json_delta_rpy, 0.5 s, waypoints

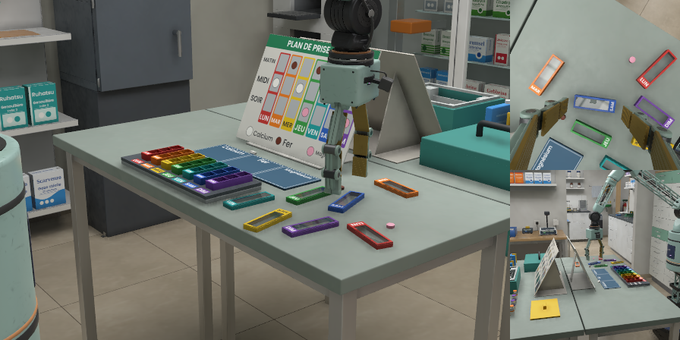R 818 -47 60, -1 0 -100, -93 -37 0, 124. Base. Camera -243 -1112 546, 58 76 -30, 79 -61 -1

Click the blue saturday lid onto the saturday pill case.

{"arm": {"position": {"x": -0.4, "y": -0.2, "z": -39.1}, "rotation": {"roll": -0.2, "pitch": -0.2, "yaw": 0.0}}}
